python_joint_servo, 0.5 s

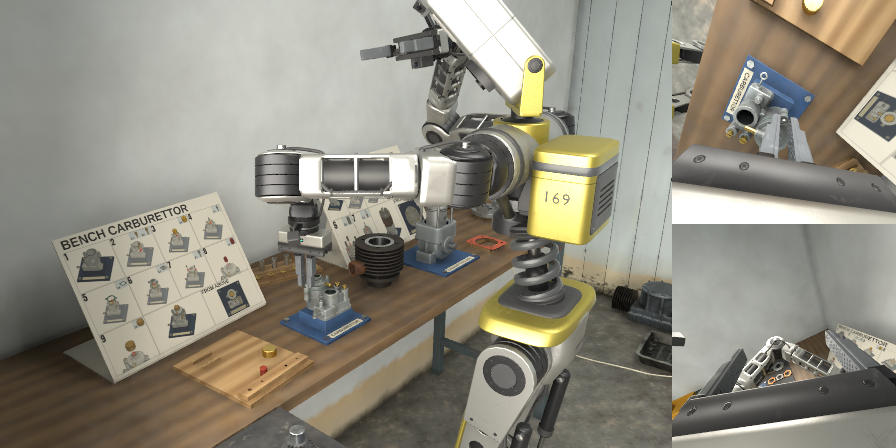R joints 83 10 -30 127 -112 71 44, 294 82 1421, 27 96 -7, 95 -27 -15, 110. L joints 94 43 -113 104 -92 70 163, 432 187 930, 0 0 -100, 98 22 0, 12. Torso joints 479. Base. Camera -371 1106 1482, 58 -75 -33, -79 -61 -2
right.servo_j([1.448, 0.183, -0.529, 2.216, -1.955, 1.247, 0.770])
right.gripper.move(0.110)
left.servo_j([1.635, 0.751, -1.969, 1.807, -1.610, 1.213, 2.846])
left.gripper.move(0.012)
torso.move(0.479)
base.move(0.000, 0.000, 0.000)

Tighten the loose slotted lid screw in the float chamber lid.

left.servo_j([1.631, 0.752, -1.963, 1.806, -1.612, 1.216, 2.553])
left.gripper.move(0.000)
